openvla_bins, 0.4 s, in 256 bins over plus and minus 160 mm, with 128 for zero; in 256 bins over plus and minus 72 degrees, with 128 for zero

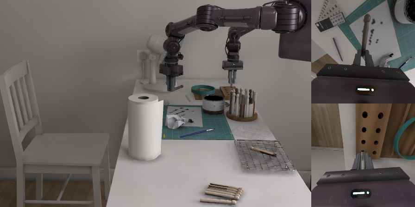R 442 -129 2456, 0 96 29, -99 4 -13, 12. L 74 -72 2062, 0 95 30, 78 19 -59, 11. Base. Camera 687, 0 -95 -31

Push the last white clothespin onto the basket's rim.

129 67 105 128 126 128 1 128 128 128 128 128 128 0 128 128 128
